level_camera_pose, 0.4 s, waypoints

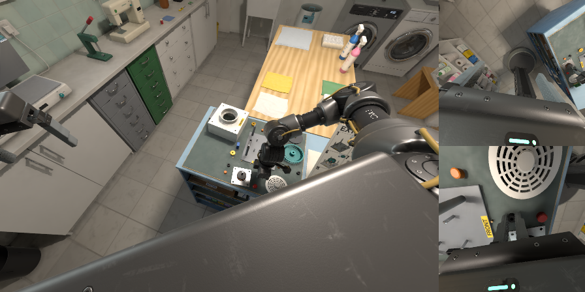R 194 713 287, 0 100 0, -21 0 -98, 14. L -386 290 175, 0 100 0, 94 0 34, 110. Base. Head -20 58. Camera 742, 0 85 53, 100 0 0
R548678322500600500479500402014 L404572294500600500594500534110 B500500500 E500500

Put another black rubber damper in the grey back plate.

R553668331500600500467500405000 E501500
